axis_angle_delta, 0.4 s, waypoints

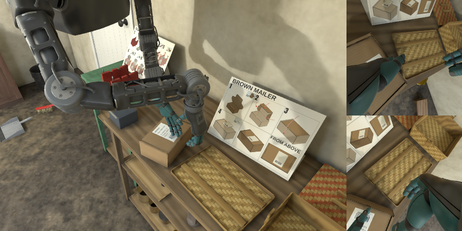R 502 -89 243, -60 9 -80, 79 -12 -60, 70, tips 15 4 124, 21 89 125, 4 89 125, -13 90 122. L 388 -84 185, 31 -86 -41, -43 -51 74, 30, tips 55 -103 74, 26 -143 97, 4 -153 102, -18 -143 99. Base. Camera 804 -637 832, -42 64 -64, 83 55 0

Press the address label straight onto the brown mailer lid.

right position: 0.0 0.0 0.0; thumb: 0.0 0.0 0.1; index: 0.0 0.1 0.0; middle: 0.0 0.0 -0.1; ring: 0.0 0.0 0.0
left position: 0.2 3.1 -1.5; rotation: -0.06 -0.01 1.00 3.9; gripper: 3.0; thumb: 0.1 0.0 0.0; index: 0.0 -0.1 -0.1; ring: 0.0 -0.2 -0.2
base: 0.0 0.0 0.0
